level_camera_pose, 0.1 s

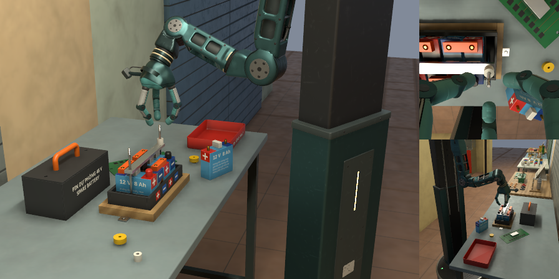R -139 478 1460, 0 100 0, 75 0 67, 40, tips 0 -28 153, 24 14 152, -24 14 152. Base. Camera 1450, 0 35 94, 100 0 0
R465620615500600500575500567040t500500500i500500500m500500500 B500500500

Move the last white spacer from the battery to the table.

R465628615500600500575500567040t500501500
